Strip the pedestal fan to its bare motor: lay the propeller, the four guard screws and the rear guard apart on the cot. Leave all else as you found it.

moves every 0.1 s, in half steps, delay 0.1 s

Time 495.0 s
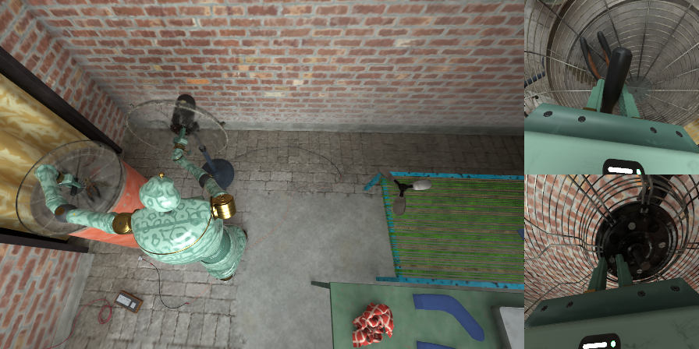C566 R352826478505497600418557506018e405820376 L201823371500600501401500483027e248773316

R500498500506496611500
R500498500505496612500
R500498500504496604500
R501498498503496564500
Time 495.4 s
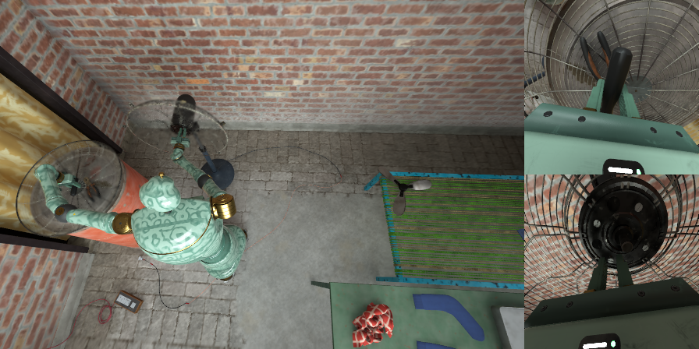C566 R352826478505497600406468504018e403820375 L201823371500600501401500483027e248773316

R501500498501498523500
hold
hold
R501498498500502453482
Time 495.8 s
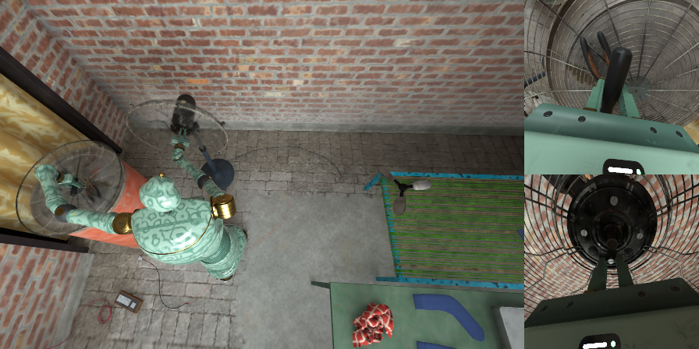C566 R352826478505497600413450503018e403821374 L201823371500600501401500483027e248773316

R501498498498504407500e507496510
R503498500496504390500
R500498500495504388500
R502498501495506388500
